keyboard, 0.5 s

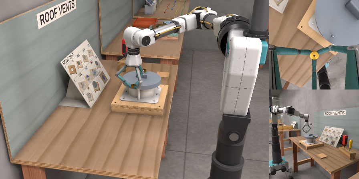R -4 705 1443, 0 100 -1, 100 0 -7, 21, tips 0 -16 166, 15 9 166, -15 9 166. Base. Camera 850, 0 43 90, 100 0 0

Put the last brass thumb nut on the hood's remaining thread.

> d23 f3 w41 q4 x15
